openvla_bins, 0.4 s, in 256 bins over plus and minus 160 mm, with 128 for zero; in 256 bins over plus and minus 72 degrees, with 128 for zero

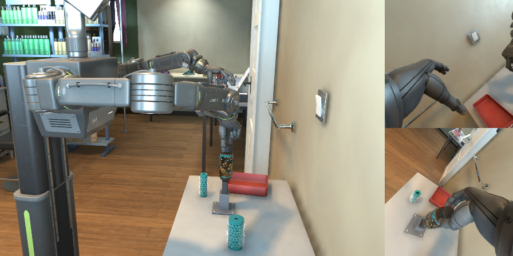R 111 62 1113, -1 97 23, 31 -22 92, 30, tips 15 19 105, 21 60 105, 5 63 106, -8 34 51, -18 33 45. L 117 -160 1331, 33 94 -10, -85 34 41, 81, tips 13 11 103, 20 -89 104, 5 -89 105, -8 -34 56, -18 -33 50. Base. Camera 573, 1 -97 -25

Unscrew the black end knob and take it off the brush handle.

128 128 128 128 197 146 104 128 128 128 128 129 128 128 127 128 128 128 128 128 128 128 128 128 128 128 128 128 255 128 128 128 128 128 128 128 128 128 128 128 128 128 128 128 128 128 128
